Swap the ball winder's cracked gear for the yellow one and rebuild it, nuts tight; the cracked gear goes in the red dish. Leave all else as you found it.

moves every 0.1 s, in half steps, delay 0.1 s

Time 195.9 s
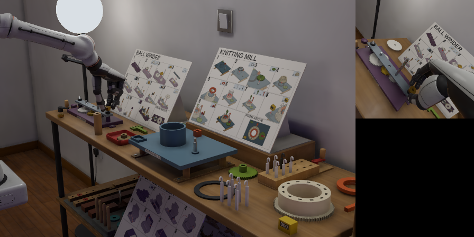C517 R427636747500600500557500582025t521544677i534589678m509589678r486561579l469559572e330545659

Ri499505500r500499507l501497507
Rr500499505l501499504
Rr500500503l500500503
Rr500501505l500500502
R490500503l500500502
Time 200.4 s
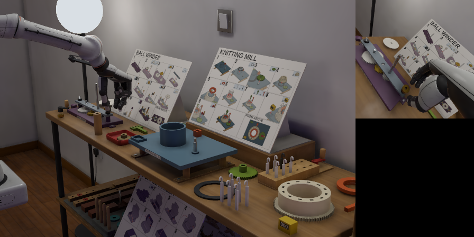C517 R432636749499600500556500583037t519536677i534594678m509594678r486557594l469556584e334545662

R425498513i500501500
R446498478t506509499
R493498446t501502500
R536500438
R569502449t499499500m499495498
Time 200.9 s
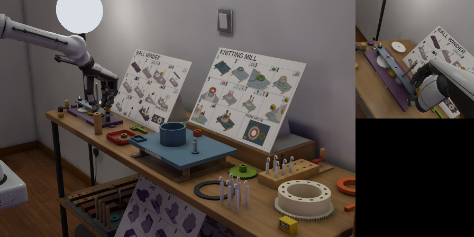C517 R421636746501600501556499583040t522539677i534595678m510604680r486557594l469556584e326545657

R572504475m499488497
R549504517i498491498m500496498
R509500554m500499500
R465498560i500499500m500501500
R438498543
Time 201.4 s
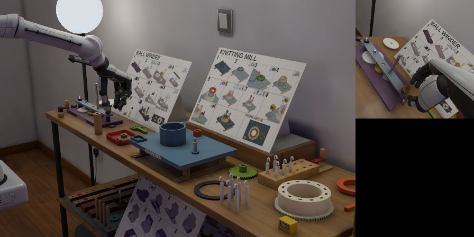C517 R432636749499600500556501583037t518536677i533594677m509594678r486557594l469556584e334545662

R427498513t507506499m500501500
R446498478t506509499i500501500
R491498446t501502500
R536500438
R570502448t499499500
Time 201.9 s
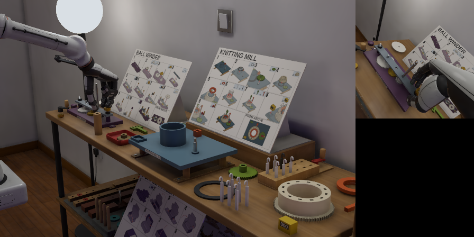C517 R421636746501600501556499583040t522539677i534595678m510604680r486557594l469556584e326545657

R571502465i500499500m499489498
R544502479i498492499
Rm500499500
R499500498i500499500m500501500
hold
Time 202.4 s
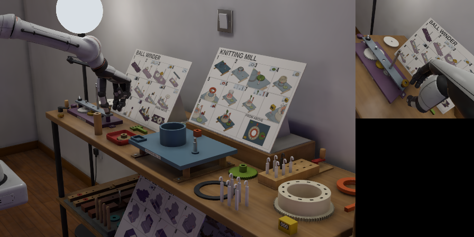C517 R433636740500600501557500582035t521538677i533594678m509594678r486557594l469556584e332545660

Ri500501500
R500498500
R502498522
R504500551
R482500561
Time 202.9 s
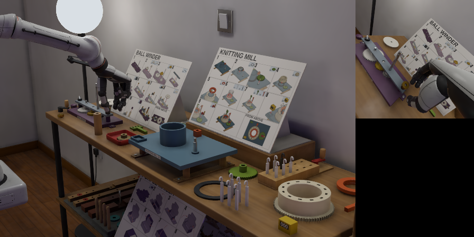C517 R433636746500600500557500582036t521538677i533595678m509595678r486557594l469556584e334545662

R449498554
R429496527
R426498496t510509500
R466498460t504506499
R515498437t501501500
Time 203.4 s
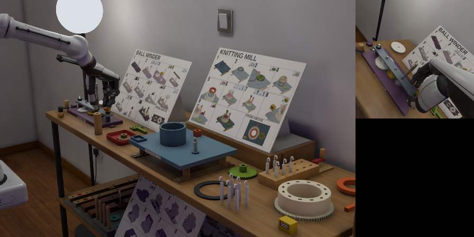C517 R420636749501600500557499582036t523538677i533595678m509595678r486557594l469556584e326545657

R554500443t499500500
R577502457m499490498
R565504496i499494499m499490497
R530502539i499493499m500498500
R486498558i500498500m500501500
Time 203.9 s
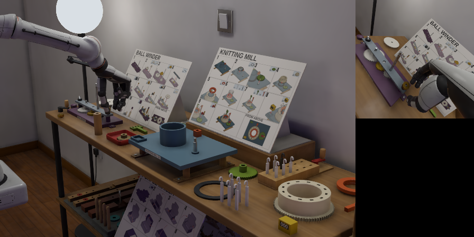C517 R433637746499600501556500583035t522538677i534595678m509593677r486557594l469556584e335545662

R449498554i499500500
R429498529i500501500
R426498496t509509499
R466498460
R515498437t500501500
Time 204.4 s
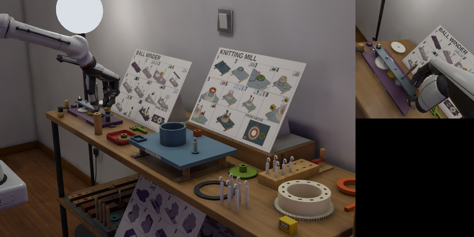C517 R420636749501600500557499582036t522538676i534595678m509596678r486557594l469556584e326545657

R557500444
R579500456m498490498
R567500493m499490497
R532500539i498493499m500498500
R486500560i500498500
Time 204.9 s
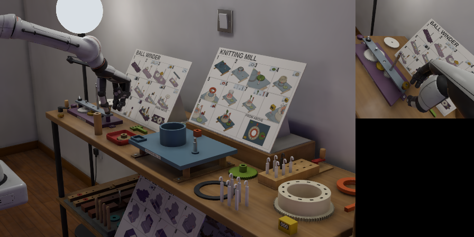C517 R433636746499600501556500583035t521538677i534595678m509594677r486557594l469556584e335545662

R448500557i500499500m500501501
R429496527i500501500m500501500
R428498496t512508500
R468498461t505505499
R516498439t501501500
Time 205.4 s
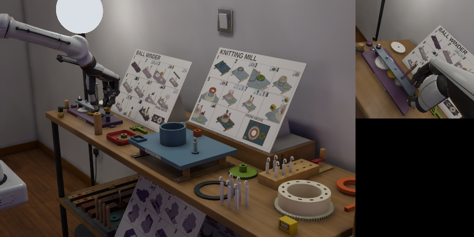C517 R420636749501600500557499582036t523538677i533595678m509595678r486557594l469556584e326545657

R554498443t499500500
R577500457m498490497
R549502490i498495499m499489497
R490504530498500501500i498492499m500497500
R467500539499486498500i500498500m500500501
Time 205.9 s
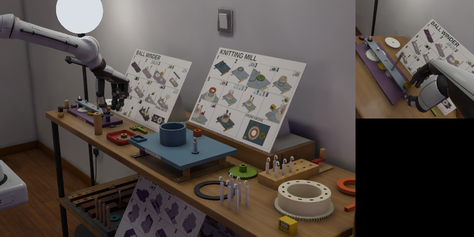C517 R429637745499600501556500583035t522538677i533595678m508593677r486557594l469556584e331545660

R482500518499466498500
R499498502500452500500i500501500
R502498499501444502500i500501500m500501500
R501498498502440501500
R501498498502436501500
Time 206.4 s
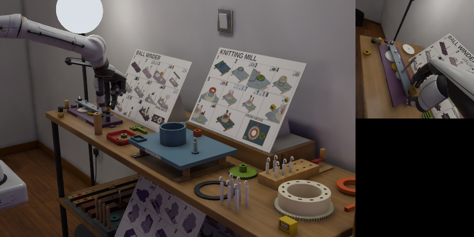C517 R426637747501600500515500599036t522538677i533595678m509595678r486557594l469556584e339546664

R502498499501440504500
R504500499501466504500
R501500498
hold
Rt500504500i500496500m500496500
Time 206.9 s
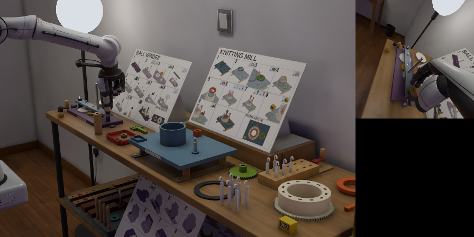C517 R427637747500600501487499599036t522538677i533595678m509595678r486557594l469556584e347548667

Rt500506500i500495500m500494500
Ri500495500
Rt500505500i500495500m500494500
Rt499505500i500495500m500494500
Rt499500500i500494500m500494500
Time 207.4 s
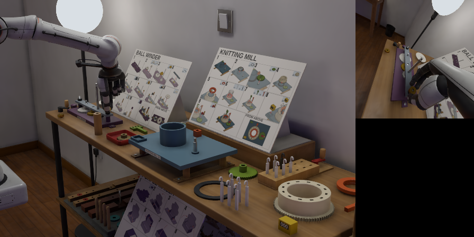C517 R427637747500600501487499599022t522544677i534588678m509587679r486557594l469556584e347548668

Ri500497499m500499499
Rt501515496i499494498m500493497r500500498l501500499
Rt503529491i498489496m500488494r500500496l501501496
Rt504537486i497484494m499483492r500500496
Rr500500496l501501496
Ri497483494m499483492r500500496l501501497
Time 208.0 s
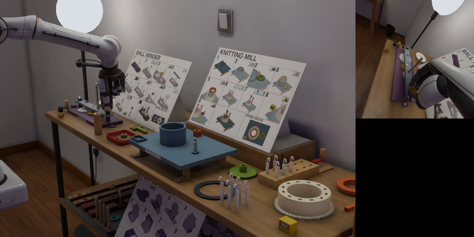C517 R427637747500600501487499599017t522547676i534586678m508585678r486557590l470557580e347548667

Rt503534487r500500496l501501497
Rr499501496l500501497
Rr499501496l500500497
R500496500500504500500r500501496l500500497
R500498500500526500500r500501496l500501497
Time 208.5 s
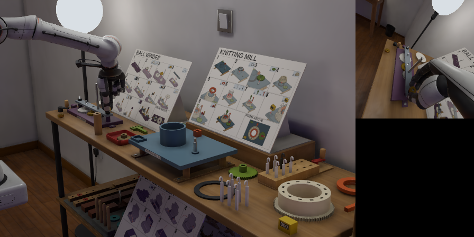C517 R427637747500600500488500599017t522547677i534585678m508585678r486558583l470558575e347548667

R498498501499550498500
R498498501499560498500r499502498l500501498
R500498500499558498500
R502498499499554498500
R501498498501554496500t510534487i497486495m499481492r500502499
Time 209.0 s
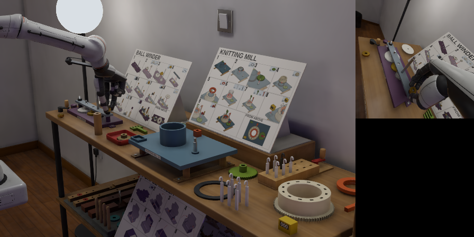C517 R426637747499600500538501593016t516548676i534583677m509586678r486560580l469559572e335545662

R501498498499550496500
R501498498499546498500
R500498500499540498500t513534487i496485494
R502498499499524498500
Rt516534487
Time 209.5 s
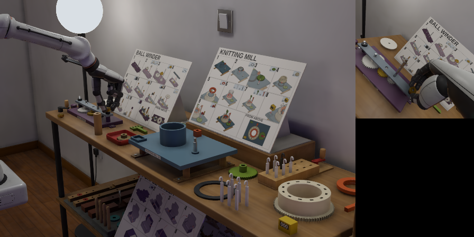C517 R426637747500600501569500572015t514548676i535583677m508585678r486561580l469559572e329545658

R501498498
hold
R499498498500500500500t517535486m500483492
hold
hold
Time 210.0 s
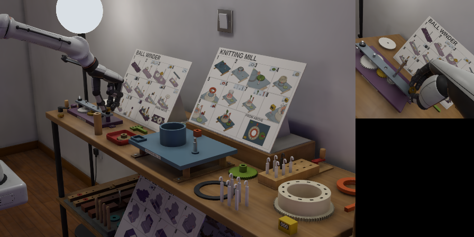C517 R426637747500600501569499573015t516548676i535584677m508585678r486561580l469559572e328545658

Rt518534486i496484494
Rt515530489i496486495m499485493
Rt506513497i498494498m500494498
R500500500t499500500i500501500m500501500
Rt500499500i500501500
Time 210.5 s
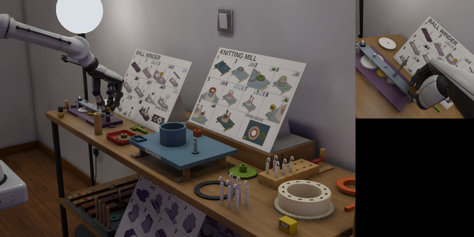C517 R426637747500600501569499573017t515547676i535585678m508586678r486561580l469559572e328545658

Rt501499500i500502500m500502500
Rt501499500i500502500m500502500
Rt502496500i500504500m500504500r500500501l500500501
Rt504492500i499509500m500508500r500500504l500499502
R499498498t506493500i499507500m500506500r501497508l500497507
Rt504496500i499504500r501495507l500498505
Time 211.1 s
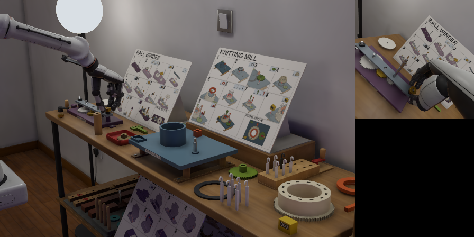C517 R426637747500600501569500572031t517540676i535593678m508593678r486561582l469559574e328545658

Rr500497507l501498508
R499484498500502500500t501499500i500501500m501502499r499499506l501499506
R499468498
R486464496500498500500m500501500r500500503
R468474490500492500500l501500501
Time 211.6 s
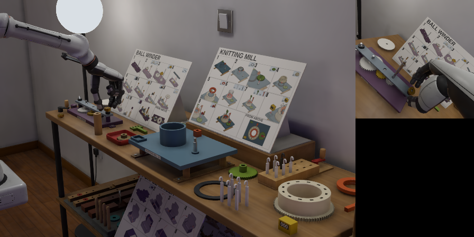C517 R426633747500600501570500572037t521537676i534596678m509596677r486557593l469556584e326545657

R443488483500486500500r500500501
R421502477498482501500
R409510487498478501500
R403516503501472502500
R408522529499470502500
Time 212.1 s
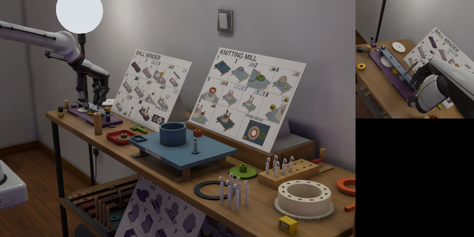C517 R407632744501600500557499582037t521537676i534596678m509596678r486557594l470556584e314546646

R419526551499470502500
R428528569499468502500
R434528575501468504500
R435528579501470504500
R437528579501472504500
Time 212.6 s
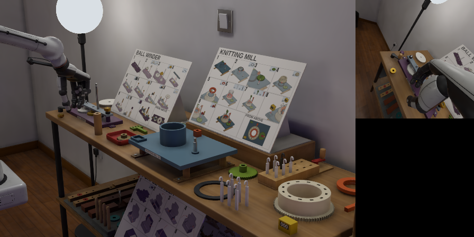C517 R386639760501600499531501595037t521537676i534596678m509596678r486557594l470556584e321545649

R442526573503474503500
R446524566503476503500
R460520549504482501500
R475518530504488501500
R489510513
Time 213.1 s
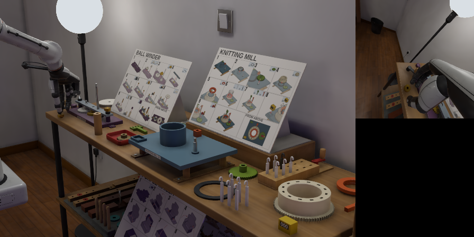C517 R372646776501600498510502599037t521537676i534596678m509596678r486557594l470556584e328545659

R497504503
hold
hold
R499508498t500501500i500499500m500498500
R498516499i499500500m500499500
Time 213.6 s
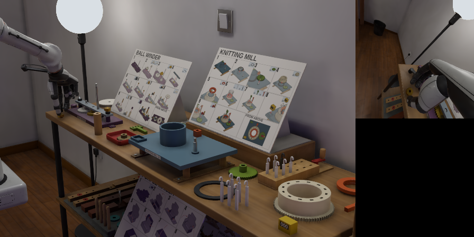C517 R371647778501600500509500600037t521537676i534596678m509596678r486557594l470556584e328545659

R498520499t501507499i499497500m500496499r500500498l500500498
R499518498t500501500i500501500m500499500r500499500l500500501
R499512496t501506499i500497500m500496499r500500498l500500499
Rt500499501i500499501m500500501r500500501l500500501
Rt500503500i500498500m500498500r500501500l500500499
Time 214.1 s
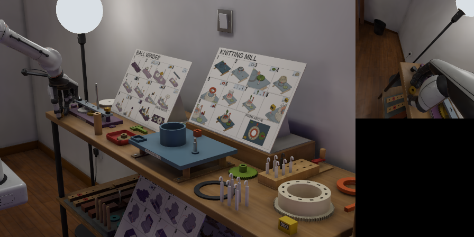C517 R371652777500600499509500600030t522542676i534594678m509592677r486557593l470556584e329545661

Rt500508499i499495499m500496499r500501496l501501496
Rt501516496i499491498m500491497r500500496l501501496
Rt501516496i499491498m500492497r500500496l501501496
Rt501513496i499492498m500492498r500500496l501501497
Rr500500496l501501497
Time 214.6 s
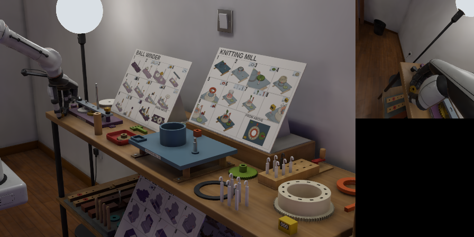C517 R371652777500600500509500600019t522548675i533589677m509588677r486557589l470557580e329545661

Rt501513496i499492498r500501496l500501497
Rm500492497r500501496l500501497
Rr499501496l500501497
hold
R502496499t500514496r499501497l500501497
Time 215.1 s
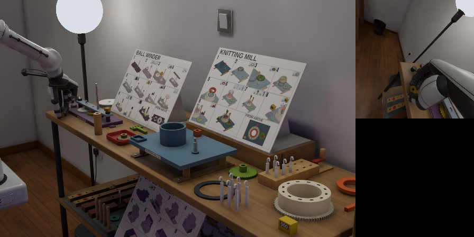C517 R371652777500600500509500600019t523548675i533589678m509587677r486558582l470558575e329545661

R502484499
R505468503
R513448511r500502499
R523434521501498502500
R532428532
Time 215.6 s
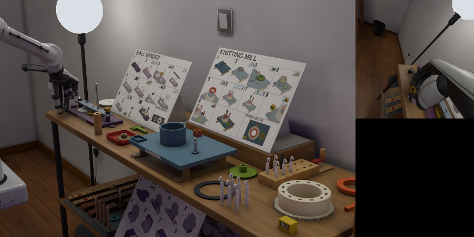C517 R373643779500600500509500600019t522548675i533588678m509587677r486560580l469559572e329545660

R538434543
R544454558
R547476568
R541492563
R533498551
